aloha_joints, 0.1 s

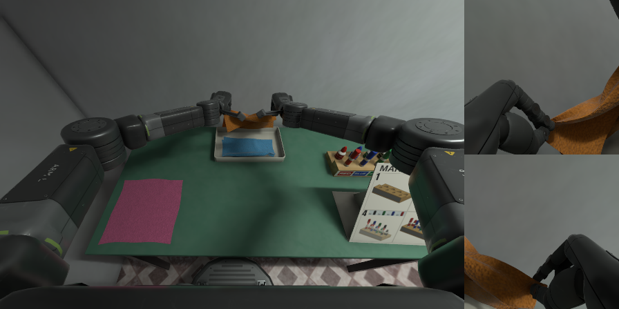R joints 78 32 -101 74 13 -39 88, 695 -177 183, 45 0 -89, 89 4 45, 0, tips 15 34 124, 18 49 125, 6 45 63, -10 43 56, -22 42 51. L joints 75 15 -94 65 14 -38 77, 697 22 186, 46 -7 -89, -86 23 -46, 0, tips 14 -41 121, 24 -43 123, 6 -54 123, -10 -43 56, -22 -42 51. Torso joints 394. Base. Head 0 52. Camera 69 -1 678, 61 0 -79, 0 -100 0
[1.305, 0.268, -1.646, 1.126, 0.242, -0.662, 1.346, 0.00, 0.014, -0.041, 0.121, 0.024, -0.043, 0.123, 0.006, -0.054, 0.123, -0.010, -0.043, 0.056, -0.022, -0.042, 0.051, 1.363, 0.555, -1.756, 1.287, 0.225, -0.689, 1.529, 0.00, 0.015, 0.034, 0.124, 0.018, 0.049, 0.125, 0.006, 0.045, 0.063, -0.010, 0.043, 0.056, -0.022, 0.042, 0.051, 0.394, 0.000, 0.000, 0.000, 0.001, 0.907]

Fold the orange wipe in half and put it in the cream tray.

[1.294, 0.227, -1.635, 1.024, 0.215, -0.601, 1.342, 0.00, 0.017, -0.056, 0.115, 0.019, -0.035, 0.119, 0.005, -0.047, 0.120, -0.010, -0.042, 0.056, -0.021, -0.041, 0.051, 1.341, 0.516, -1.734, 1.195, 0.185, -0.639, 1.539, 0.00, 0.017, 0.054, 0.117, 0.020, 0.029, 0.115, 0.006, 0.045, 0.063, -0.010, 0.043, 0.056, -0.021, 0.042, 0.051, 0.393, 0.000, 0.000, 0.000, 0.001, 0.907]
